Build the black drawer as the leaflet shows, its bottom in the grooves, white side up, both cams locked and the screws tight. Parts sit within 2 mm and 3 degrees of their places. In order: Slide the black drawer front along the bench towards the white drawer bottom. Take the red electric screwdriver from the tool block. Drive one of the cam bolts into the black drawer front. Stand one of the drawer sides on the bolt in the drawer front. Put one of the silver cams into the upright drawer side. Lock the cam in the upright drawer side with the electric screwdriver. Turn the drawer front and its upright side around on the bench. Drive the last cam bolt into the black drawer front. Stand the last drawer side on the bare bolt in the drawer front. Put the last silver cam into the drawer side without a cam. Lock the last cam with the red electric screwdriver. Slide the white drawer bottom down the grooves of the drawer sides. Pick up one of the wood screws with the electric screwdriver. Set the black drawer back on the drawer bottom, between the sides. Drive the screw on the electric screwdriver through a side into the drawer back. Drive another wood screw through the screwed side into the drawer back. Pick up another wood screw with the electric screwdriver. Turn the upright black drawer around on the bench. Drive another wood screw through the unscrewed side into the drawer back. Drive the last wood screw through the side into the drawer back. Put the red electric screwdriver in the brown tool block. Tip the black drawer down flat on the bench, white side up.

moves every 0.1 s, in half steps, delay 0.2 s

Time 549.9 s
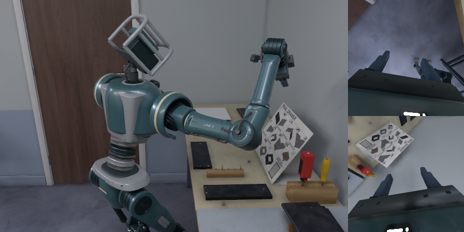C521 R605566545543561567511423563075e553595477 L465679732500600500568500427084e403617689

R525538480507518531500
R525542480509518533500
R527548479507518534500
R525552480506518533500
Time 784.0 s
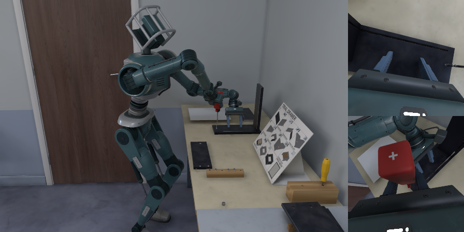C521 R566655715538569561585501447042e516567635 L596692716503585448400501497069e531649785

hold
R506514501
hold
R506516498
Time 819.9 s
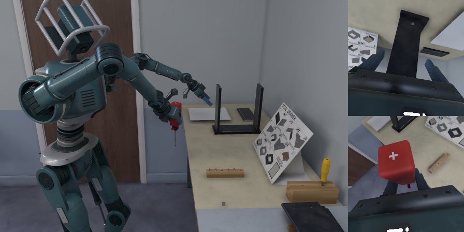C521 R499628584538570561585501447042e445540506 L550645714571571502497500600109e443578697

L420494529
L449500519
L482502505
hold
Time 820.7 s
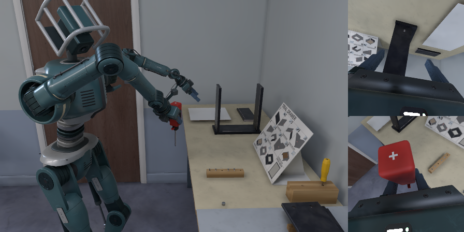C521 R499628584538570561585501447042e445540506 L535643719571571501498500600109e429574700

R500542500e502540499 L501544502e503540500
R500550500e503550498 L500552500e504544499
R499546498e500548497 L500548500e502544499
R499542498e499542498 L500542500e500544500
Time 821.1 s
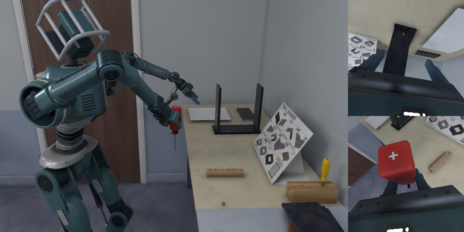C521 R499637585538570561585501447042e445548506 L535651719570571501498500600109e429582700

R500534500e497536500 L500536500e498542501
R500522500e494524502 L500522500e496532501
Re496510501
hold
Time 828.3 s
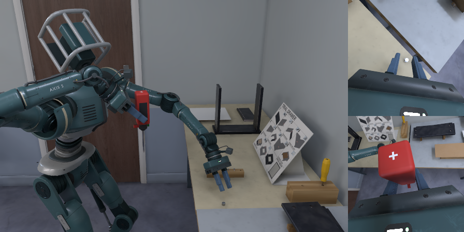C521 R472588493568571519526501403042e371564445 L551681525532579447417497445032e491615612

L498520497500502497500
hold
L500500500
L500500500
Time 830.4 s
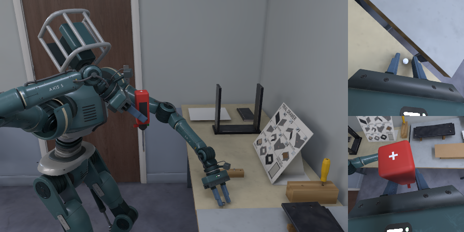C521 R472587492568571519526501403042e371564445 L551695523534579449417500445032e486624604

hold
hold
L500508500
L500502500
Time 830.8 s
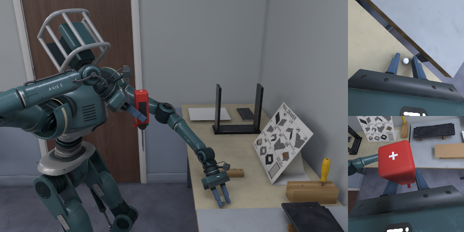C521 R472587493568571519526501404042e371564445 L551695523535578448417500445032e486624604

L500498500
L500492500
hold
R498498501499500498500
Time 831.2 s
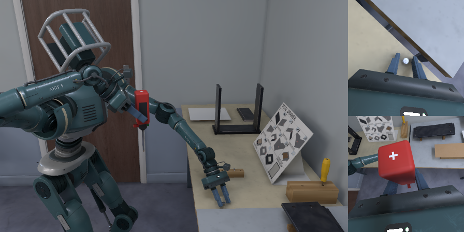C521 R472587492568571519526501403042e371564445 L551695523534579449417500445032e486624604

hold
R500498500 L500500500500500500468
hold
hold
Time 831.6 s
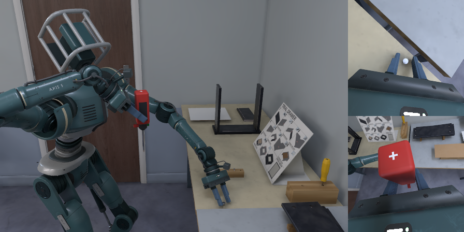C521 R472587492568571519526500403042e371564445 L551694523534579449417500445032e486624605

hold
hold
hold
hold
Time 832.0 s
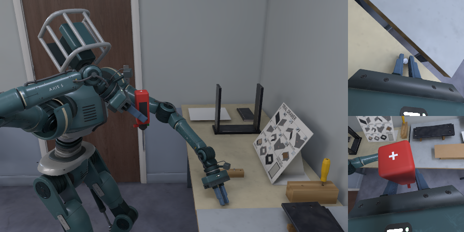C521 R472587492568570519526500403042e371564445 L551694523534579449417500445013e486624605

hold
L501470502
L500442507500502500500
L496432532500510500500
L489440561498520501500e526460592
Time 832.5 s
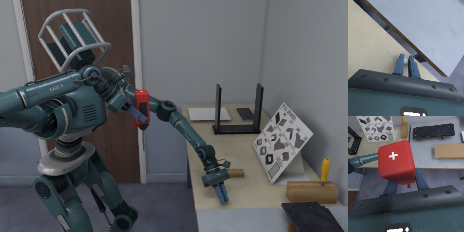C521 R472587492568571519526500404042e371564445 L551688523534579448416500445012e489620608

L490450586498528501500
L488460597500534500500
L485468604500536500500
L485476604500536500500
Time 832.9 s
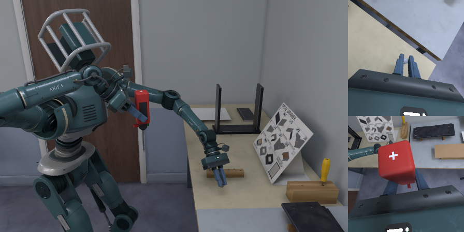C521 R472587492568570519526500404042e371564445 L549678540524579443408500461012e492613629

L485484606500536500500
L483490608498536501500
L484496609498536501500
L484502609500536500500
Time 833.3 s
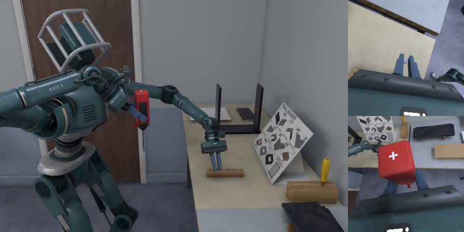C521 R472587492568570519526500404042e371564445 L545674562509579439401500486012e488614648

L484510609500536500500
L485516606500536500500
L485522606500536500500
L485528604500534500500
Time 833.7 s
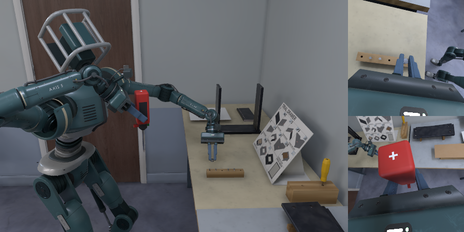C521 R472587492568570519526500404042e371564445 L542676585492579439401500512012e484615658

L486536598500532500500
L487544585502528499500
L491548553500518497500
L496548522500508500500
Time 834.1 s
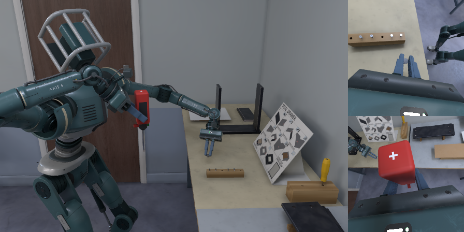C521 R472587492568571519526500404042e371564445 L539683605478578442406500535012e482618659

L499532506
L500514500
L500502500502500499500
L500500500
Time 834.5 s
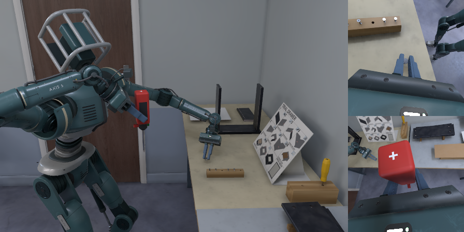C521 R472587492568571519526500404042e371564445 L538690608476578443407500538012e482621656

hold
hold
L500512500
L500524500
L500526500
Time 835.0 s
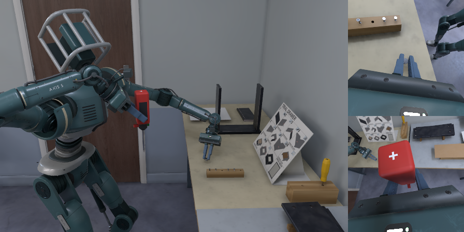C521 R472587492568571519526500404042e371564445 L538690608476579443408500538012e482621656

L500518500
hold
hold
L500500500
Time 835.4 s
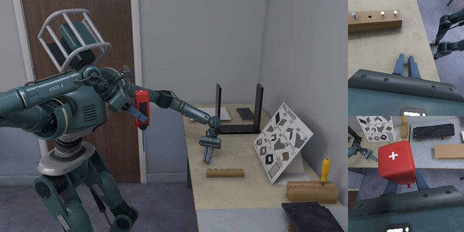C521 R472587492568571519526500403042e371564445 L538695608476579443408500538012e483623653

hold
hold
L500504500
L500506500
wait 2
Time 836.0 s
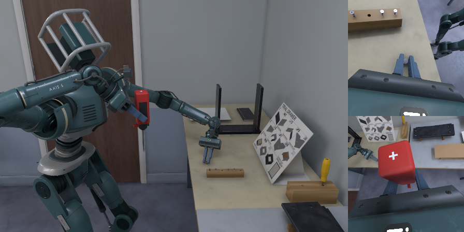C521 R472587492568570519526500404042e371564445 L538695608476579443408500538012e483624653

L498504501500500500517
hold
hold
hold
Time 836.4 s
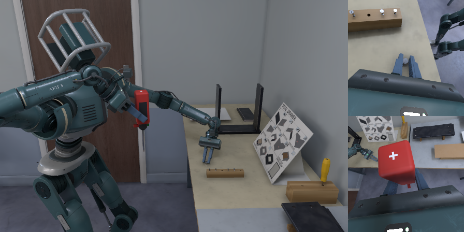C521 R472587492568571519526500404042e371564445 L538696608476579443408500538025e483624653

hold
hold
L502470499500498500500
L502442499500492500500
L504440499499480498503
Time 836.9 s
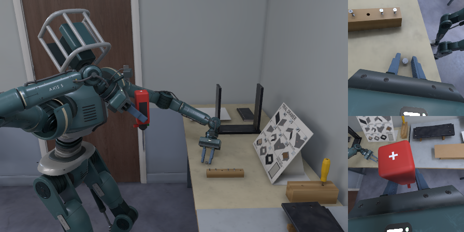C521 R472587492568571519526500403042e371564445 L538695608476579443408500538029e482623655

L503458498500470500500e480468555
L505470497500464500500
L505476497500462500500
L505480497499462498500
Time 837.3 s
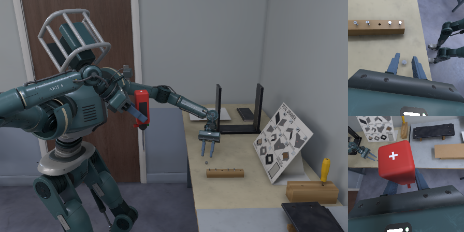C521 R472587492568571519526500404042e371564445 L539684608486579440403500522032e478616666

L503482498499462498500
L504484499500462500500
L504486499500462500500
L504486499498462501500
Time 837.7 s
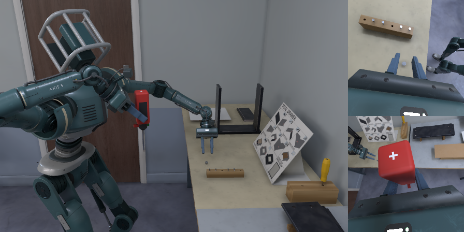C521 R472587492568571519526500404042e371564445 L540680607505579438400501494032e473612674

L504486499497462500500
L504486499499462498500
L504488499500462500500
L503488500500462500500
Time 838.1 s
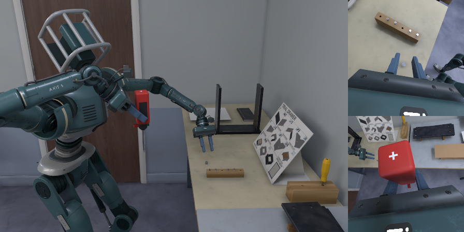C521 R472587492568571519526500404042e371564445 L541677607522578441406501467032e469609679

L503490500500462500500
L503492500498462501500
L504494502498462501500
L504494502500462500500
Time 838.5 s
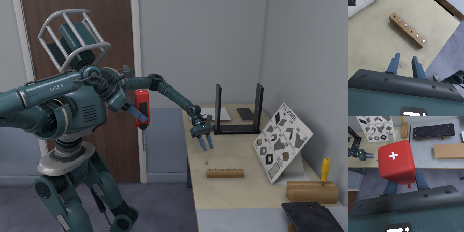C521 R472587492568571519526500404042e371564445 L542675607537578450419502442032e468606682

L502496503500462500500
L502496503500462500500
L502498503500462500500
L502498503500460500500
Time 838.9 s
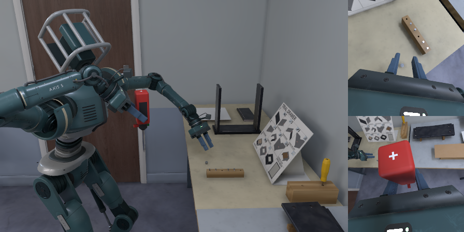C521 R472587492568571519526500404042e371564445 L542674608550578461437501422032e467606682

L501498504500460500500
L501500504500462500500
L501502504500462500500
L501502504500462500500e518510480
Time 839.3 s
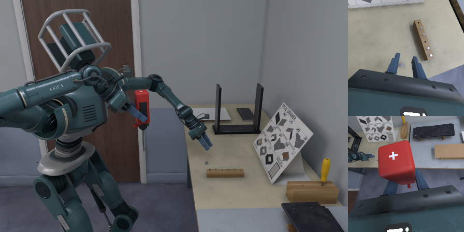C521 R472587492568571519526500403042e371564445 L543673608559577477462502408032e469609680

L500502503500462500500
L500504503500462500500
L498506504500462500500
L499508506500462500500
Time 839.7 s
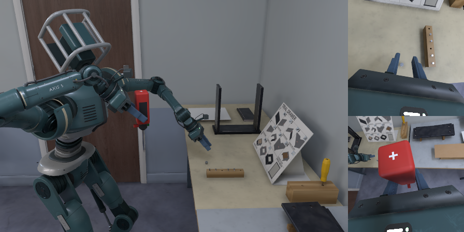C521 R472587492568571519526500403042e371564445 L543674609563577494489501401032e473612675

L498508504500462500500
L498508504500462500500
L496508505500462500500
L496510505500462500500
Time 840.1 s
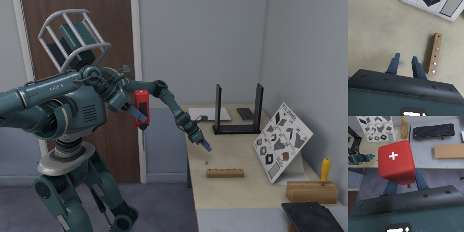C521 R472587492568571519526500403042e371564445 L542675610563577511517501401032e476616669

L495512503500462500500
L495512503500462500500e518512463
L495512503500462500500
L495514503500462500500
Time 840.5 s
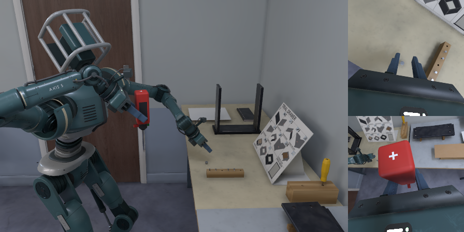C521 R472587492568571519526500403042e371564445 L542677611557577528544500410032e480619662

L495522503500464500500
L497534502502474499500
L496544501502486499500
L497532500
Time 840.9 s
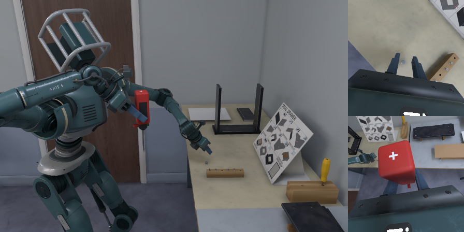C521 R472587492568571519526500403042e371564445 L541681611548577542566500425032e482623654

L500512500
L500504500498500501500
hold
hold
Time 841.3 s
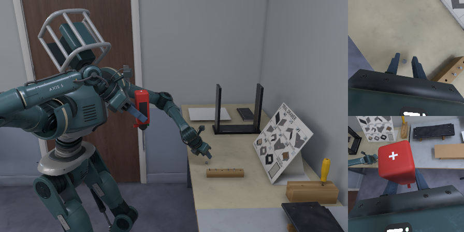C521 R472587492568571519526500404042e371564445 L541686611547576544569500427032e482625653

hold
L501514502
L502528503
L502532503
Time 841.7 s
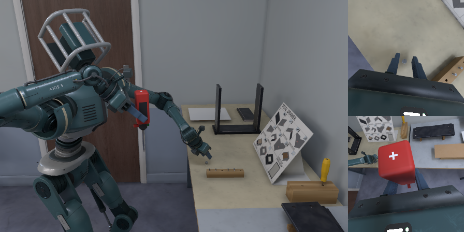C521 R472587492568570519526500404042e371564445 L541688611546577544569500428032e482626653

L504526502
L503522500
L500518500
L500514500
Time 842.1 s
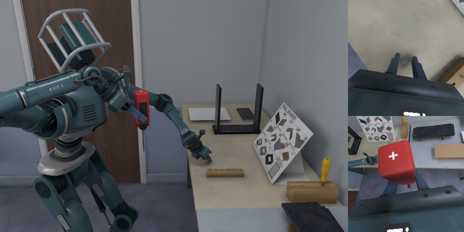C521 R472587492568571519526500403042e371564445 L541694612546577544569500427032e481628651

L500512500
L500508500
hold
hold
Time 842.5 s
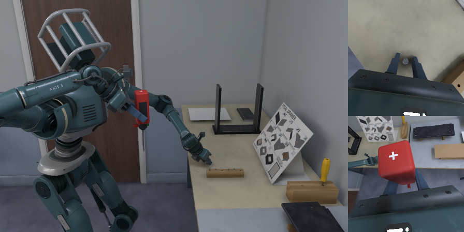C521 R472587492568570519526500404042e371564445 L541696612547577544569499428032e481629651

L498498501
L498490501501500502468
L500488500
hold
hold
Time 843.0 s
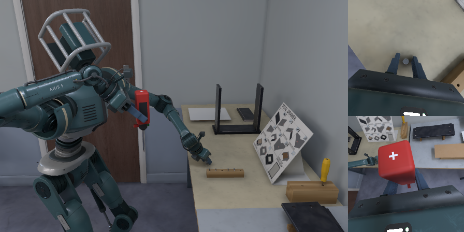C521 R472587492568571519526500403042e371564445 L541694612546577544569500428023e481629651

hold
hold
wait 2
L500470500
L500444497496498501500
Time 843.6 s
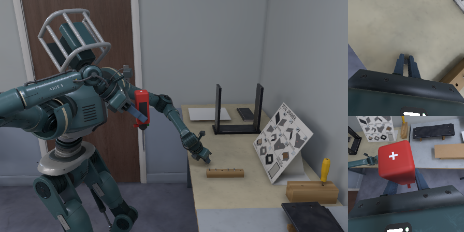C521 R472587492568571519526500403042e371564445 L541694612546577544569500428012e481628651

L501446492484492499500
L501468487476484500500
L503486483468480500500
L504496485468480500500
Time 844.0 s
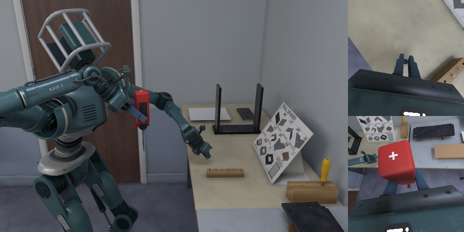C521 R472587492568570519526500404042e371564445 L541685611545580540572495431012e482625654

L505498489468480500500
L504498492470478499500
L505498497470478499500
L507496500470478499500
